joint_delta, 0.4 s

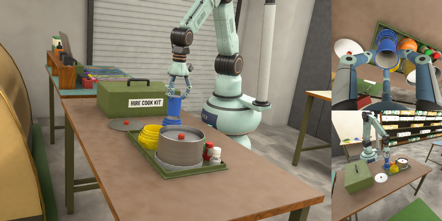R joints -23 11 116 -4 45 -56, 374 159 198, 1 0 -100, 15 99 0, 54, tips 0 -35 146, 30 17 146, -31 17 146. Torso joints 275. Base. Camera 994 1250 490, -45 -85 -28, -89 44 9

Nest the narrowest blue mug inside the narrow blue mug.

R497550523480429522486t500513496i486490495m515489495
